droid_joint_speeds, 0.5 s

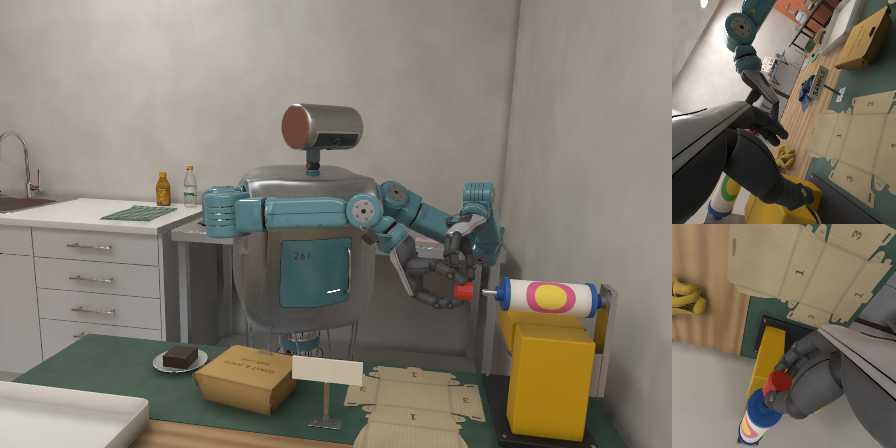R joints 106 11 -88 73 -95 47 34, 672 92 265, 76 65 -11, -26 14 -96, 24, tips 15 27 124, 22 66 125, 4 66 125. L joints 51 55 -15 126 78 -73 -16, 500 221 239, 42 -8 -90, -45 84 -29, 70, tips 15 -4 124, 21 -89 126, 4 -89 125. Torso joints 236. Base. Camera 1397 -414 545, -92 34 -19, 34 94 3

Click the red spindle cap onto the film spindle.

[-0.04, -0.12, 0.06, -0.22, 0.12, 0.00, -0.24, 0.91, 0.000, 0.000, 0.000, 0.000, 0.000, 0.000, 0.000, 0.000, 0.000, 0.00, 0.00, 0.00, 0.00, 0.00, 0.00, 0.00, 0.27, 0.000, 0.000, 0.000, 0.000, 0.000, 0.000, 0.000, 0.000, 0.000, 0.000, 0.000, 0.000, 0.000]
